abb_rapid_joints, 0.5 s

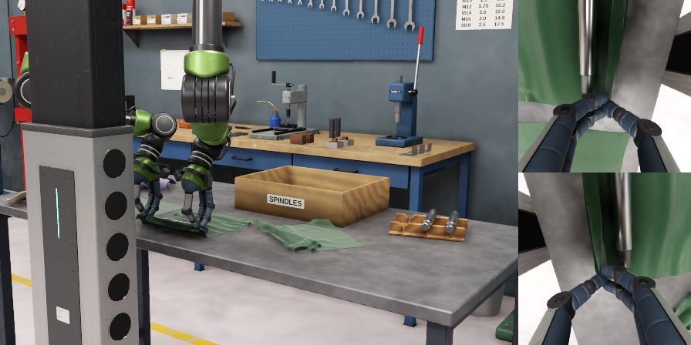R joints -38 -25 103 25 -108 41, 174 -95 42, 3 0 -100, 100 -3 3, 0, tips 0 -6 145, 12 3 147, -12 4 147. L joints -37 -25 103 23 -110 37, 179 99 43, 3 0 -100, -100 2 -3, 0, tips 0 7 146, 12 -4 147, -12 -3 147. Torso joints 839. Base. Camera -1036 -1194 458, 79 59 -17, 60 -80 0
T_ROB_R: MoveAbsJ [-37.9,-25.4,103.2,24.5,-107.5,40.5], vmax, fine, tool0;
T_ROB_R: g_MoveTo 0.0;
T_ROB_R: Set_thumb [0.0,-6.2,145.2];
T_ROB_R: Set_index [11.5,3.5,147.0];
T_ROB_R: Set_middle [-11.5,4.0,146.5];
T_ROB_L: MoveAbsJ [-36.8,-24.7,102.8,22.6,-109.5,36.9], vmax, fine, tool0;
T_ROB_L: g_MoveTo 0.0;
T_ROB_L: Set_thumb [0.0,6.6,145.6];
T_ROB_L: Set_index [11.5,-4.0,147.1];
T_ROB_L: Set_middle [-11.5,-3.5,147.2];
Set_torso [839.5];
Set_base [0.0,0.0,0.0];

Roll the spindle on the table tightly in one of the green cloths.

T_ROB_R: MoveAbsJ [-35.0,-23.8,104.1,22.3,-109.9,38.6], vmax, fine, tool0;
T_ROB_R: Set_thumb [0.0,14.6,133.7];
T_ROB_R: Set_index [11.5,-13.8,137.5];
T_ROB_R: Set_middle [-11.5,-12.5,137.8];
T_ROB_L: MoveAbsJ [-34.3,-23.5,103.9,20.8,-111.2,35.0], vmax, fine, tool0;
T_ROB_L: Set_thumb [0.0,-14.6,134.1];
T_ROB_L: Set_index [11.5,13.3,138.7];
T_ROB_L: Set_middle [-11.5,13.9,138.6];
Set_base [0.2,0.0,0.0];
